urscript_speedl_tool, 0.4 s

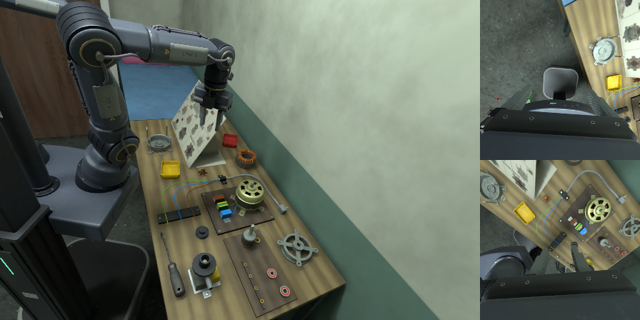R -25 418 704, -1 100 0, 94 1 -34, 44. L -512 440 950, 0 100 0, 100 0 -8, 110. Base. Camera 780, 11 61 78, 98 -18 0

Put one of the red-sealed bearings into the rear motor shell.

speedl(in_tool([-0.108, 0.208, 0.016, 0.00, 0.00, 0.36]), a=5) # right
rq_move(152) # right
speedl(in_tool([-0.001, 0.000, 0.000, 0.00, 0.00, 0.00]), a=5) # left
rq_move(0) # left
set_base([0.000, 0.000, 0.000])
